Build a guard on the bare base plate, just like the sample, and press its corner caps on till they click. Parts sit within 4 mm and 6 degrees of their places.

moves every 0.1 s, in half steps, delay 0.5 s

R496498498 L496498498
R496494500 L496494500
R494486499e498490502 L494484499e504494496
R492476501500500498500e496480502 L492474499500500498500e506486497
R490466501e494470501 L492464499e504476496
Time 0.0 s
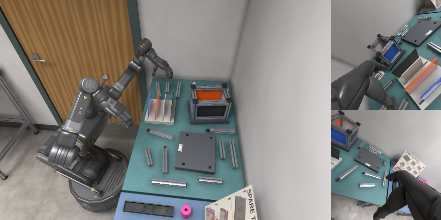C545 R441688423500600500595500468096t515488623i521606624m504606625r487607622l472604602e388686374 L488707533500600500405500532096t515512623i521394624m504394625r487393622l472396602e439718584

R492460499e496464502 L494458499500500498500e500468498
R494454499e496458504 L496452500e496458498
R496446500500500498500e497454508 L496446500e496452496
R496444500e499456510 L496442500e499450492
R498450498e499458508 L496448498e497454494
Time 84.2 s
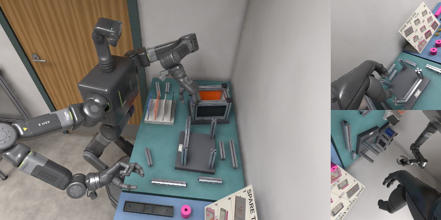C545 R468694349594500465535501594044t515517624i524575625m506576625r490540566l478539559e359640359 L528681434498600498411499546034t515478624i523429625m506427625r490460566l479461559e529647522

L584594481503478506500m500497501l500500501
L582596483503480508500
L580596483503480508500t500501500
L578598485501480506500
L574600484501482506500
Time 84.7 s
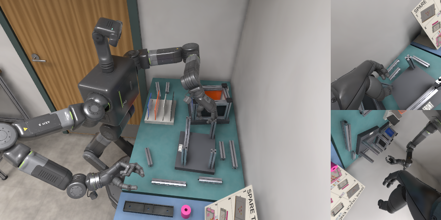C545 R468694349593500465535501593044t515517624i524575625m506576625r490540566l478539559e358640359 L547703429491600501405491531029t515475624i524430625m506430626r490460566l479461559e531659516

L561598487502484504500
L549592490500486504500
L529578494500492502500
L514562499
L504534500
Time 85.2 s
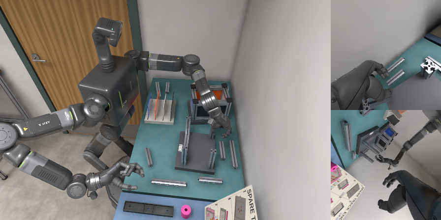C545 R468694349593500465535501593044t515517624i524575625m506576625r490540566l478539559e358640359 L567728425483599502402483514033t515477624i524429625m506429626r490460566l478461559e530672505

L500512502
L500498500
hold
hold
L498518502498498500500
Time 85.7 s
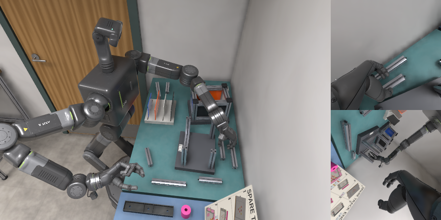C545 R468694349594500465535501593044t515517624i524575625m506576625r490540566l478539559e358640359 L574746424481598502402480508033t515477624i524429625m506429626r490460566l478461559e527681497

L496536502
L496540504
L498532502
L500524502
L500520502
L500516502
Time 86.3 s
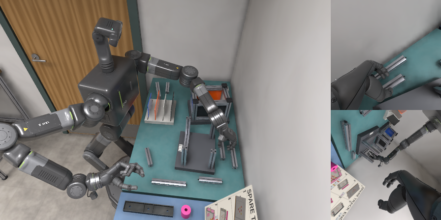C545 R468694349594500465535501593044t515517624i524575625m506576625r490540566l478539559e358640359 L573750423481598501402481507033t515477624i524429625m506429626r490460566l478461559e527683497

L500514500
L500510502
L502508502
L502506504
hold
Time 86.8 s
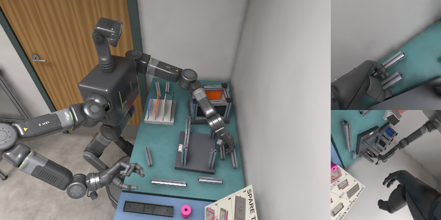C545 R468694349594500465535501594044t515517624i524575625m506576625r490540566l478539559e359640359 L573756423481598501402481507033t515477624i524429625m506429626r490460566l478461559e526686496

hold
hold
Lt500495500i500505500m500505500
hold
Lt500495500i500505500m500506500
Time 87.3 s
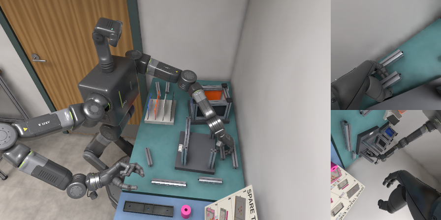C545 R468694349594500465535501593044t515517624i524575625m506576625r490540566l478539559e358640359 L573758423481598501402481507033t515477624i524429625m506429625r490460566l478461559e525687496

Lt500496500i500505500m500506500
Lt500501500i500505500m500501500
Lt500496499i500502500m500502499
Lt501487496i499504498m500505497r500499498l501500498
Lt502479494i499506497m499509496r500500497
Lt502479493i499508497r500500497l501500497
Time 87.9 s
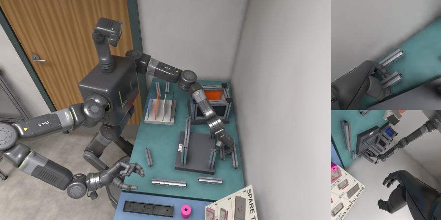C545 R468694349594500465535501594044t515517624i524575625m506576625r490540566l478539559e358640359 L573759424481598501402481507023t515473625i524435626m506435626r490460566l478461559e525687496

Li499509497m499509496r500500497
Lt502481494r500500497l501500498
Lm500510496r500500497l500500498
Lr500500497l500500498
hold
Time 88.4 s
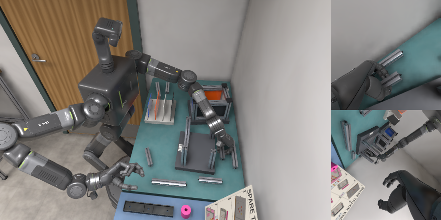C545 R468694349594500465535501593044t515517624i524575625m506576625r490540566l478539559e358640359 L573758423481598501402481507020t515470624i524436625m506436625r490460563l479461557e525687496

Lr500499497l500499498
L500498500
hold
Lr499499498l500499499
hold
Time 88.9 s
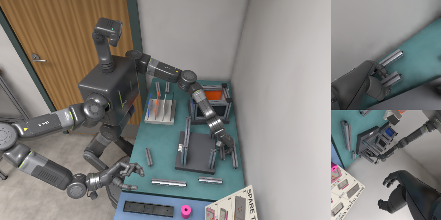C545 R468694349594500465535501594044t515517624i524575625m506576625r490540566l478539559e358640359 L573758423481598501402481507020t515471624i524436625m506436625r491460559l479461554e525687496

hold
L500474502r500498499l500499499
L498446502500498500500
L498416498500492500500
L495400493500484500500
L487384483500472500500
L476380474502460502500
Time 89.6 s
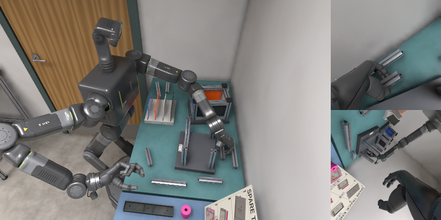C545 R468694349594500465535501594044t515517624i524575625m506576625r490540566l478539559e359640359 L573758423481598501402481507020t515470624i524436625m506436625r490459556l478459552e526687496

L461384466502448502500
L448388469502440500500e477450442
L439402487502436500500e480450454
Re500504500 L433416506500434502500e485444471
L433430532500432502500e494438495
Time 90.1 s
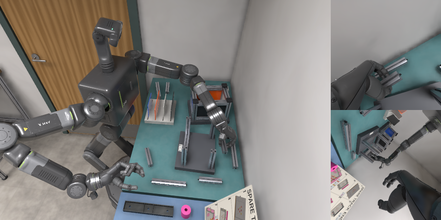C545 R468694349594500465535501593044t515517624i524575625m506576625r490540566l478539559e358640359 L571735421481598498402481493020t515470624i524436625m507436625r490457556l478458551e527674493

L439438553502432502500e500442518
L449452578502432502500e508442543
L458464595502434502500e511436561
L472486612502436502500e511438577
L482502615502440502500e507442581
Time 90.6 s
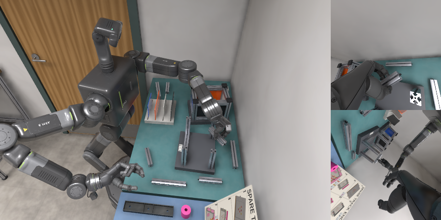C545 R468694348594500465535501594044t515517624i524575625m506576625r490540566l478539559e358640359 L557711416484598489420481444020t515470624i524436625m507436625r490457556l478458551e524659485

L493526598502452504500e506468567
L500542568502466504500e502484542
L505550535500482504500e501496514
L505542512500492502500e500500500
L502526502
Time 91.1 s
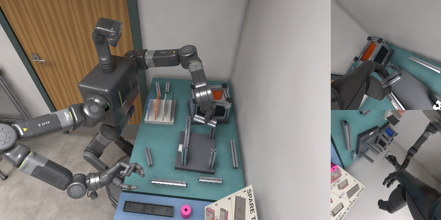C545 R468694349594500465535501594044t515517624i524575625m506576625r490540566l478539559e358640359 L546702438493598482463481409020t515470624i524436625m507436625r490457556l478458551e526644502

hold
L500500504
hold
hold
hold
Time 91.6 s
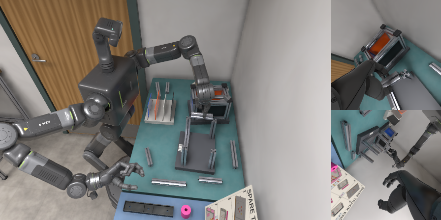C545 R468694348594500465535501593044t515517624i524575625m506576625r490540566l478539559e358640359 L546712449495598481483481403020t515470624i524436625m507436625r490457556l478458551e527643507

L500506502502498500500
L500512500504498498500
L500516502
L502514502
L502512504
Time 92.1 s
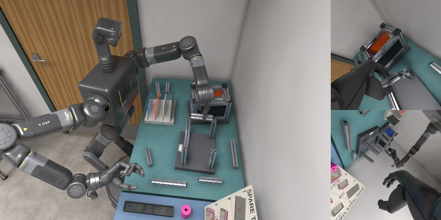C545 R468694349594500465535501594044t515517624i524575625m506576625r490540566l478539559e358640359 L546712450495598481483481403020t515470624i524436625m507436625r490457556l478458551e527643507

L502510502
L500510502
L500510502
L500506502
hold
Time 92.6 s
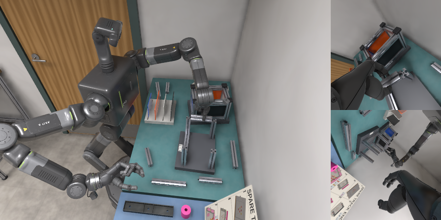C545 R468694348594500465535501593044t515517624i524575625m506576625r490540566l478539559e358640359 L546716449496598483484483403020t515470624i524436625m507436625r490457556l478458551e527645506

hold
L502518502494500501500
L502538502490500503500
L502558504
L502566502
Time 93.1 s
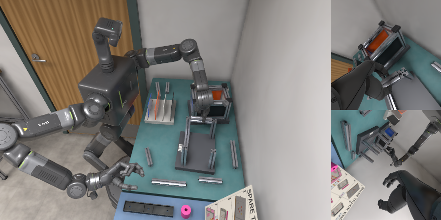C545 R468694349594500465535501593044t515517624i524575625m506576625r490540566l478539559e358640359 L546718450496598483484483403020t515470624i524436625m507436625r490457556l478458551e528646506

L500576500
L500580500
L500576502
L500570504
L500554502
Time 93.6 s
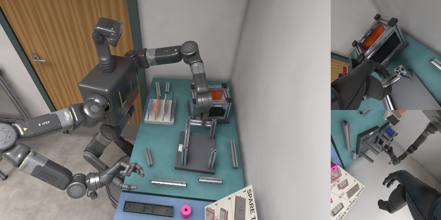C545 R468694349594500465535501594044t515517624i524575625m506576625r490540566l478539559e358640359 L546731450495598479484478404020t515470624i524436625m507436625r490457556l478458551e529652507

L500538502
L502524500
L500516502
L500510502
L500506502
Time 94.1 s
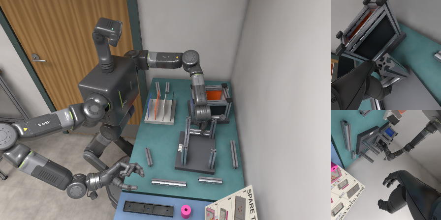C545 R468694349594500465535501594044t515517624i524575625m506576625r490540566l478539559e358640359 L546748450495598479484478404020t515470624i524436625m507436625r490457556l478458551e530663504

hold
hold
L502504500
hold
hold
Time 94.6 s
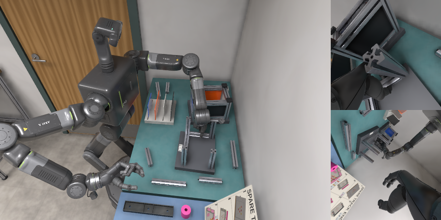C545 R468694349594500465535501593044t515517624i524575625m506576625r490540566l478539559e358640359 L546751450495598479484478404019t515471624i524436625m506436625r490457556l478458551e530665503

L500502500t501490498i499505499m500504499
L500500502t500499500i500500501m500501500
L502498500t500501500i500499500m500499500
L502492500t500501500i500498500m500498500
L500468500t500502499i500498499m500498499
L500438502t500502500i500498500m500498500
L500404502t500509500i500491500m500491500r500502504l501502502
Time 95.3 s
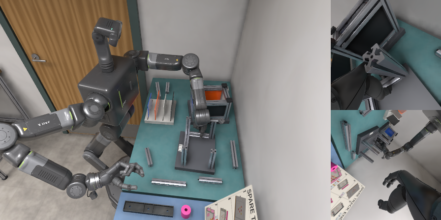C545 R468694349594500465535501594044t515517624i524575625m506576625r490540566l478539559e358640359 L546751450495598479484478404021t515472624i524435625m507435625r490457556l478458551e530665503

L502382502t500513500i500486500m500486500r500501504l500501503e494430518
L502370502t500512500r500502507l501502506e490424517
L502370498498496500500m500494500l500500504e487428513
L506380472484486497500r500500503l500500502e487444507
L507396442468472493500r500500502l500500502e488458499
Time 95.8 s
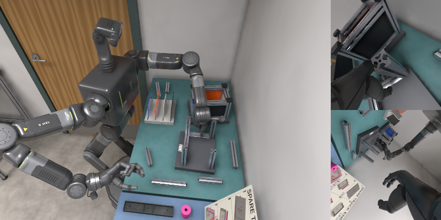C545 R468694349594500465535501594044t515517624i524575625m506576625r490540566l478539559e358640359 L546740449495598479484478404030t515476624i524431625m507430625r490457556l478459551e530659505

L485428416458462494500r500500502e491476491
L458456402454454500500e493488485
L426476405453450508500r500500502l500500501e499502488
L403490417458446516500e501508492
L387500436468446525500
